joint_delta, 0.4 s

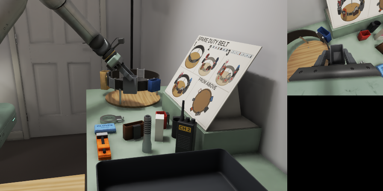R joints 1 32 36 105 -86 44 -75, 641 183 164, 68 -18 -71, -25 -97 0, 54. Torso joints 521. Camera 448 -888 434, 22 92 -32, 97 -23 2

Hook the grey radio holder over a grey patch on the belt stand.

R497529498508450503547490
